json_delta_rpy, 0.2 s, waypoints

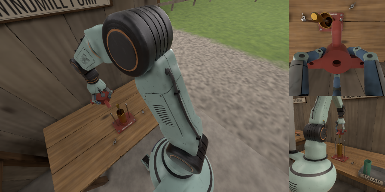R 484 131 298, 1 0 -100, 50 86 0, 62, tips 0 -39 146, 33 19 147, -35 21 147. Base. Camera 30 163 796, 47 -39 -79, -64 -77 0

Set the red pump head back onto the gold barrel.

{"arm": {"position": {"x": -38.3, "y": -13.6, "z": 30.1}, "rotation": {"roll": 0.0, "pitch": 0.4, "yaw": 0.0}, "grip": 0.34, "thumb": {"thumb_x": 0.0, "thumb_y": 27.5, "thumb_z": -9.6}, "index": {"index_x": -34.4, "index_y": -18.6, "index_z": -17.0}, "middle": {"middle_x": 35.1, "middle_y": -20.3, "middle_z": -16.6}}, "base": {"forward": -0.1, "left": 0.0, "turn_left": 0.0}}
